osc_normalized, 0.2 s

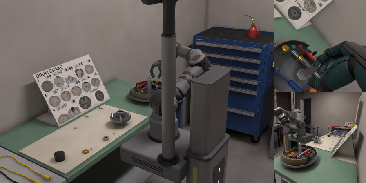R 363 -404 1015, 12 0 -99, 99 10 12, 21, tips 13 22 104, 20 56 105, 6 56 106. Base. Camera -654 1145 1689, 55 -74 -38, -81 -59 -3

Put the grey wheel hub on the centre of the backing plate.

[0.004, 0.012, 0.003, -0.004, 0.001, 0.000, 0.47, 0.000, 0.000, 0.000, 0.000, 0.000, 0.000, 0.000, 0.000, 0.000, -0.036, -0.124, 0.003]
